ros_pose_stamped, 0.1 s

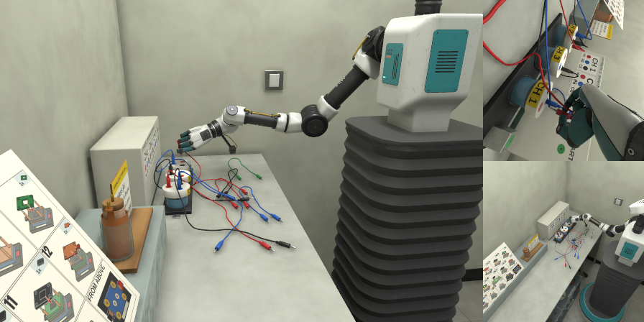R 689 -341 124, 86 -32 -39, 35 94 0, 0, tips 18 37 107, 18 56 109, 7 46 61, -10 44 55, -22 42 49. Base. Camera 614 935 512, -12 -94 -33, -99 13 0
pose: {position: {x: 0.6887, y: -0.3407, z: 0.1240}, orientation: {x: 0.150, y: 0.821, z: -0.099, w: 0.542}}
gripper: {position: 0.0000}
thumb: {thumb_x: 0.0176, thumb_y: 0.0366, thumb_z: 0.1066}
index: {index_x: 0.0184, index_y: 0.0564, index_z: 0.1086}
middle: {middle_x: 0.0067, middle_y: 0.0455, middle_z: 0.0613}
ring: {ring_x: -0.0102, ring_y: 0.0438, ring_z: 0.0545}
little: {little_x: -0.0224, little_y: 0.0422, little_z: 0.0495}
base: {forward: 0.0000, left: 0.0000, turn_left: 0.000}

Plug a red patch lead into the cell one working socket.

pose: {position: {x: 0.6882, y: -0.3414, z: 0.1140}, orientation: {x: 0.150, y: 0.821, z: -0.099, w: 0.542}}
thumb: {thumb_x: 0.0196, thumb_y: 0.0501, thumb_z: 0.0991}
index: {index_x: 0.0215, index_y: 0.0429, index_z: 0.1001}
middle: {middle_x: 0.0067, middle_y: 0.0455, middle_z: 0.0623}
ring: {ring_x: -0.0104, ring_y: 0.0435, ring_z: 0.0550}
little: {little_x: -0.0219, little_y: 0.0421, little_z: 0.0498}
base: {forward: 0.0000, left: 0.0001, turn_left: -0.001}
